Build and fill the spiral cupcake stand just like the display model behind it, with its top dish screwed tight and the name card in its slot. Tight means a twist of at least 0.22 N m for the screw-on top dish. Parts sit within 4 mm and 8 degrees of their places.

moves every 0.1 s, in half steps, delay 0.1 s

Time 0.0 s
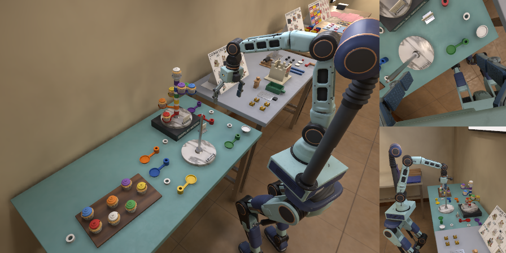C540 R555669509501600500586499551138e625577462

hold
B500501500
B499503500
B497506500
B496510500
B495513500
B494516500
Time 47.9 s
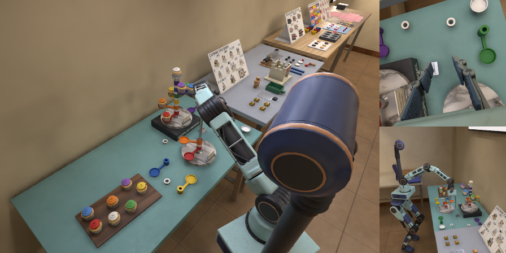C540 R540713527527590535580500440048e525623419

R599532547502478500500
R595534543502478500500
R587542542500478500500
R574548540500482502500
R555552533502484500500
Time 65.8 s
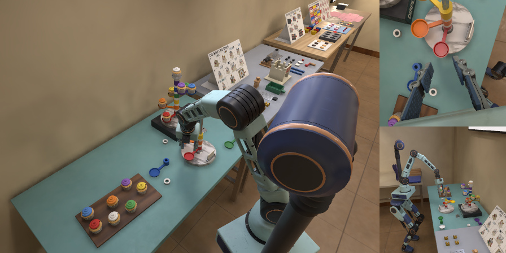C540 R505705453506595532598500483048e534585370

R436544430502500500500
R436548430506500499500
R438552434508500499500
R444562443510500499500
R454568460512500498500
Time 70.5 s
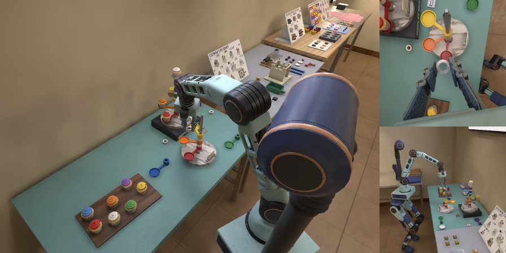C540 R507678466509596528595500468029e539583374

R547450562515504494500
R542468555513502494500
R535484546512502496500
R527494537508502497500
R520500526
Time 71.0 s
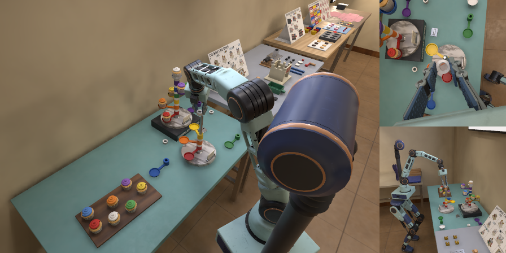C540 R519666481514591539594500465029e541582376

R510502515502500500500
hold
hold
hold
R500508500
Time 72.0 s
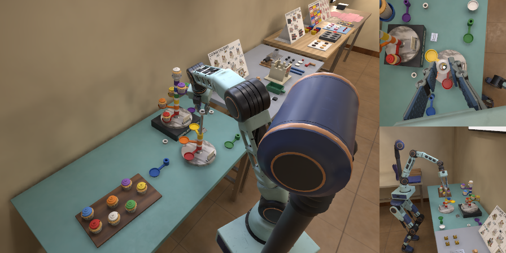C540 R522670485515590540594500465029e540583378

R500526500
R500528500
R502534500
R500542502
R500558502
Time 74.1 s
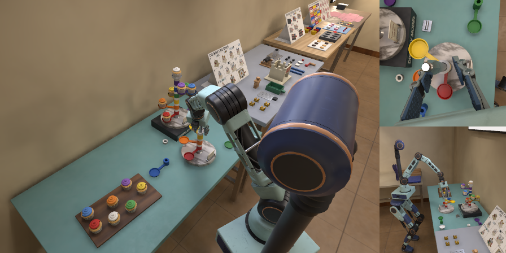C540 R521703484515590540594500465048e529592386

R507460451500506500500
R535468451500512500500
R569482458500516500500
R590504477500518500500
R595522501498520498500
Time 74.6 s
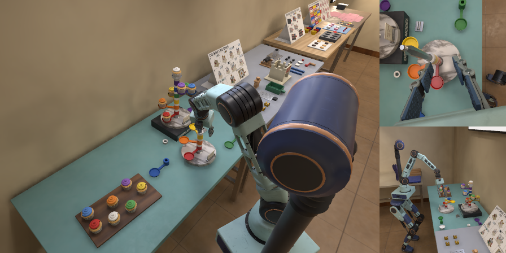C540 R529695473517590540591501458048e536584374

R592532525498522498500
R587536542500524498500
R575534558500524498500
R562534570500526500500
R558536581502528500500
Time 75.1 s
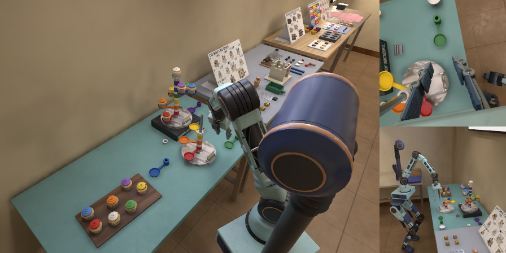C540 R552702480526590534580500440048e535588386

R554538583502530500500
R548538582502530500500
R546540580502532500500
R543542579502532500500
R541548575502532500500
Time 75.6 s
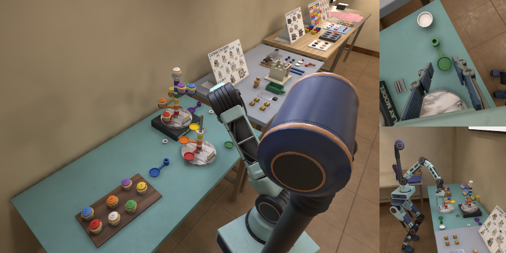C540 R566712503535590526559500420048e531606410

R537552561502532500500
R531552546502528500500
R525548531502522500500
R521542517502516500500
R516534510502510500500
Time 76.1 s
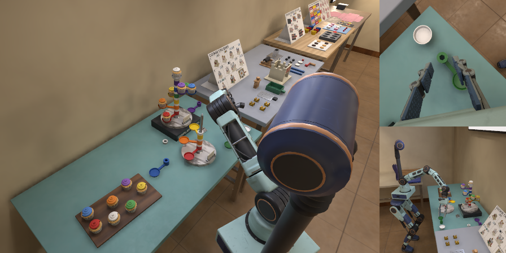C540 R575726518542590515535499406048e535629428

R509524507
R505514503
hold
hold
hold
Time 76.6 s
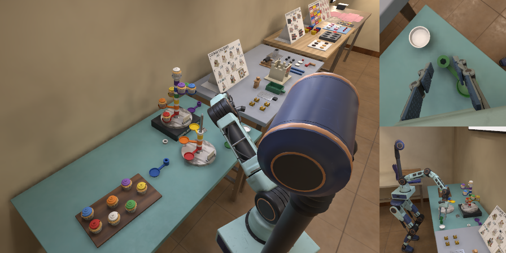C540 R578731519542590513530500405048e536634431

R506516503
R513530504
R517534504
R513526504500500502460
R508516503500500502460
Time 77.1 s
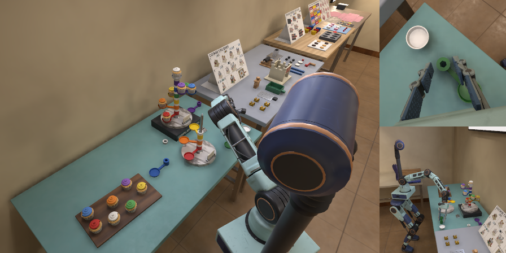C540 R580736520542590513531500405048e537637433

R504508501500500500460
R498502500502500500464
R498500500
hold
hold
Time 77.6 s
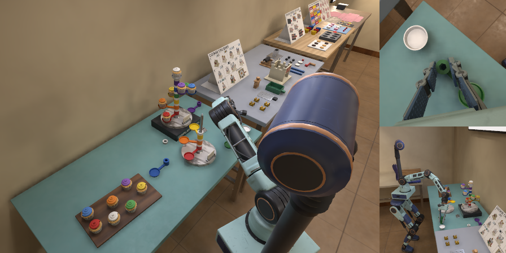C540 R581739521542590514530500405028e538638434

R500488500
R500474500
R500462498
R498456498498498500500
R490444497497486505500
R483436494495472511500
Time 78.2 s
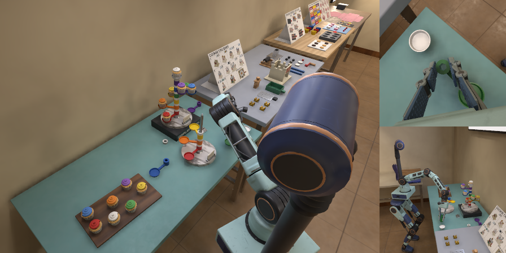C540 R581731520542590514531501405028e538633432

R476426489494460513500e524416468
R470422488490452516500e534416467
R464424487488446514500e542422466
R462430485490446512500
R462434485489444510500
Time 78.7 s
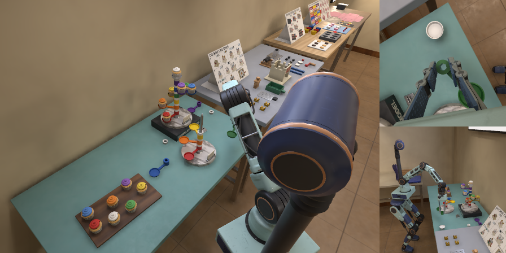C540 R574712517524595520565500424028e545612424

R462436485491444507500
R464440485493442505500
R465446483494444503500
R465446483494442501500
R467450480496442501500
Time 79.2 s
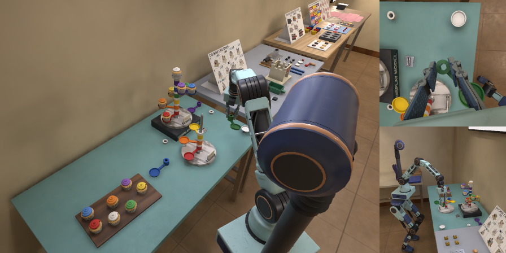C540 R563695513507597522595500468028e555598416

R465454481498444500500
R465456479500444500500
R465458479502442502500
R467460478502442502500
R465462479502442502500
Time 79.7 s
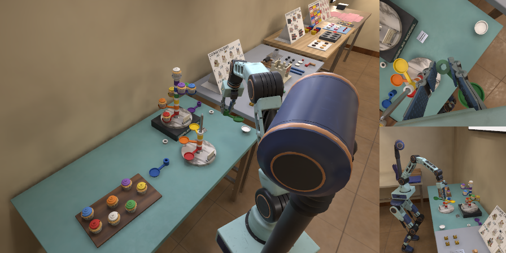C540 R554683507495597522598500522028e562591408

R465464479502442502500
R467466478505442503500
R467468478505442505500
R466470476505444505500
R467472478505444507500
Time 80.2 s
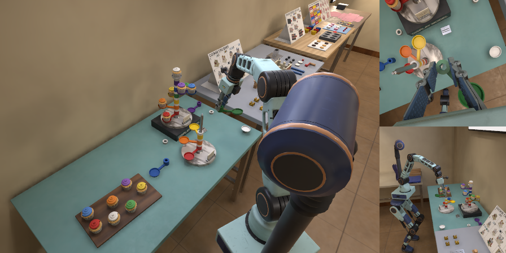C540 R545673501482596519571500570028e568587403

R466472476503442508500
R467476478503442508500
R467480478501444508500
R469484478501448508500
R471488482501454508500
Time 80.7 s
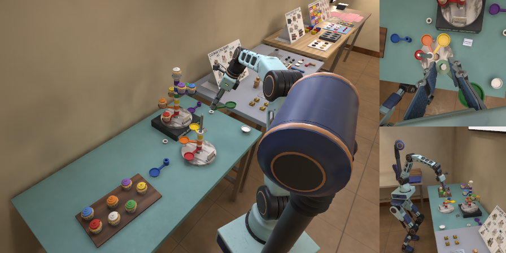C540 R536666495468594508526500597028e572586404

R473490482501458508500
R478492485499462508500
R480494487499466506500
R480498487499470504500
R480500487499472504500
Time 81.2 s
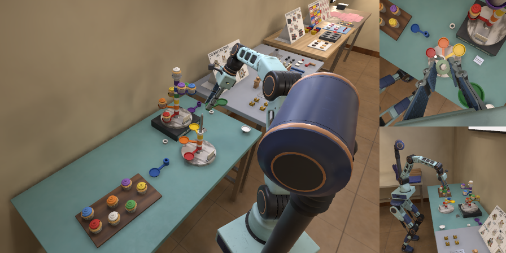C540 R529664490461592495487500599028e573590409

R482500488499474504500
R482502488499478504500
R480502489501486504500
R480504489500492502500
R489502491
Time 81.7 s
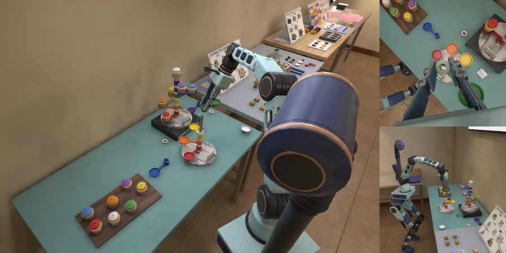C540 R524664487460590485466500594028e573593413

hold
R500500500
hold
R500502500
R500508500
R500514500
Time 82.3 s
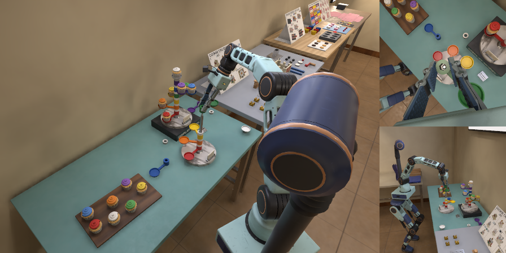C540 R522665486460590484465500594028e572593413

R498518500
R498518500
R500522498
R500524500
R500524500
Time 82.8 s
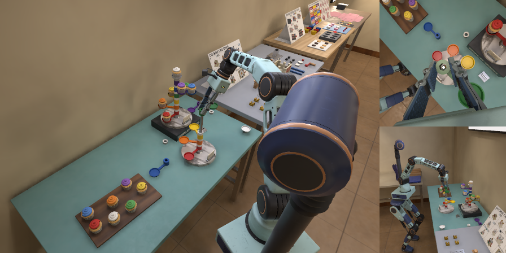C540 R522670485460590484465501594028e572593413

R500524500
R502530500
R500536500
R500550500e493508507
R500564500
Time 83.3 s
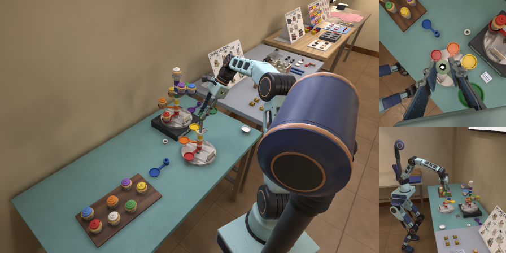C540 R522678486460590484465500594028e573594415

R498570500
R500564500
R500550500
R500534500
R500524500
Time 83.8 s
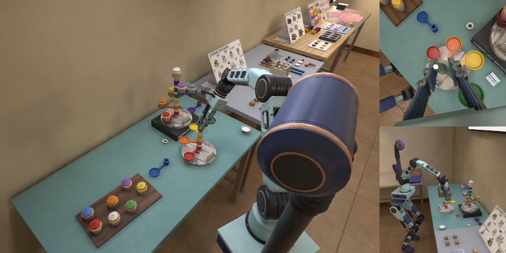C540 R522694486460590484464501593028e572598419

R500518500500500500520
R500510500
hold
hold
R500500500
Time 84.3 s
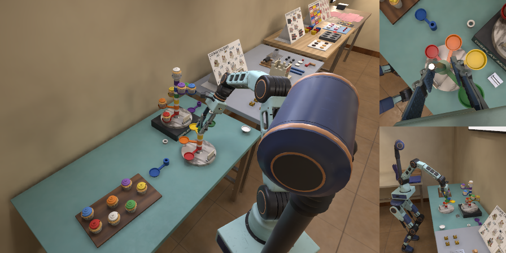C540 R522698486460590484465501593046e572600420

hold
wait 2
R511488505
R523474507500504498500
R532460510501514496500
R534448509503524494500
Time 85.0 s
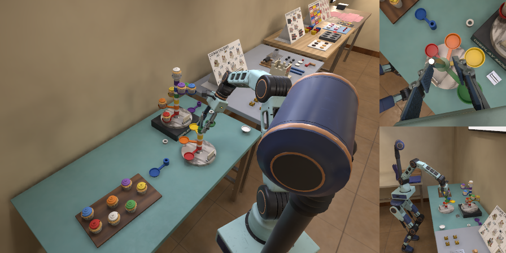C540 R524696486460590485466501594048e573599419

R535434505503536492500
R528422498500546488500
R508412483500552486500
R482412470500554486500
R452424462498554486500
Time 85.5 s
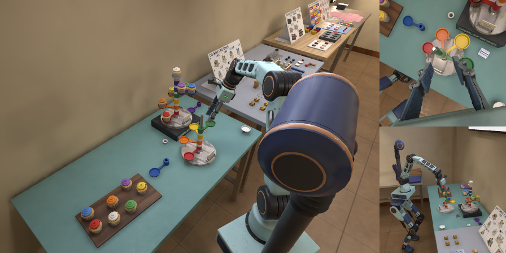C540 R531677486466594500502500600048e572587404

R426448462494554487500
R403480467494556489500
R391510475495556491500
R391540485495556495500
R397560500497554496500
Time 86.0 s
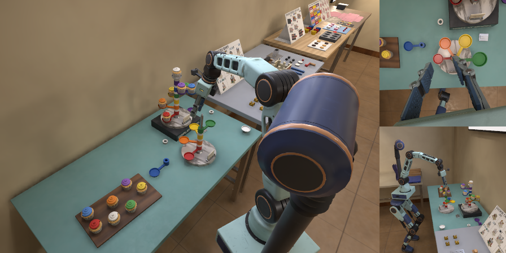C540 R511666477480597512551500586048e561581391

R413576514500550500500
R422588523502550502500
R436596533503548504500
R445600540507544505500
R454604545511544507500
